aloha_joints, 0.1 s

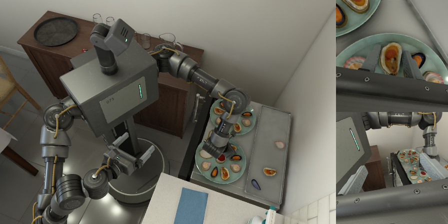R joints 61 37 -20 132 -63 34 -96, 350 -80 420, -28 93 -24, 93 33 17, 110. L joints 92 17 -141 97 -77 -18 73, 500 385 -1, 12 62 -78, 98 -20 0, 47. Torso joints 838. Base. Camera 731 -246 1256, -42 34 -84, 62 78 0
[1.605, 0.301, -2.456, 1.701, -1.345, -0.310, 1.278, 0.43, 1.073, 0.643, -0.356, 2.298, -1.103, 0.593, -1.671, 1.00, 0.838, 0.000, 0.000, 0.000]

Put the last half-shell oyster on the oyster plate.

[1.629, 0.309, -2.450, 1.731, -1.360, -0.302, 1.287, 0.43, 1.073, 0.643, -0.355, 2.299, -1.102, 0.593, -1.671, 1.00, 0.838, 0.000, 0.000, 0.000]
